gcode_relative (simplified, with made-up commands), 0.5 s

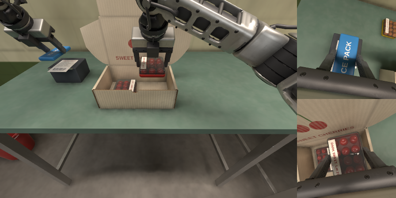R 520 -13 129, 46 -1 -89, -1 -100 0, 86. L 606 371 145, 59 0 -81, 0 -100 0, 55. Base. Head 0 41. Camera 124 0 308, 75 0 -66, 0 -100 0

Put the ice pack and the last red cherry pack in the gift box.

T1 G91 G1 X-0.2 Y3.6 Z-91.0 A-0.1 B0.0 C0.4 S84.0
T2 G91 G1 X0.0 Y0.0 Z0.0 A0.0 B0.0 C0.0 S52.9
